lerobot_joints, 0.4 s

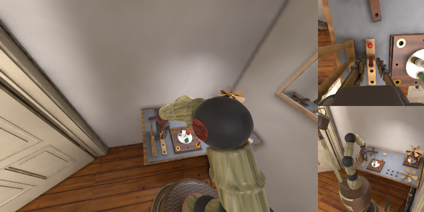R joints -22 0 38 103 0 38 13, 460 177 63, 0 0 -100, 17 -99 0, 34. Torso joints 173. Base. Camera 56 195 825, 69 1 -72, 2 -100 0
{"j1.pos": -22.3, "j2.pos": -0.2, "j3.pos": 38.3, "j4.pos": 103.2, "j5.pos": 0.0, "j6.pos": 38.5, "j7.pos": 12.7, "grip.pos": 26, "t1.pos": 172.8, "forward.pos": 0.0, "left.pos": 0.0, "turn_left.pos": 0.0}

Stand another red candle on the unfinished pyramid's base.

{"j1.pos": -22.3, "j2.pos": -0.2, "j3.pos": 38.3, "j4.pos": 103.2, "j5.pos": 0.0, "j6.pos": 38.5, "j7.pos": 12.7, "grip.pos": 0, "t1.pos": 172.8, "forward.pos": 0.1, "left.pos": 0.0, "turn_left.pos": 0.0}
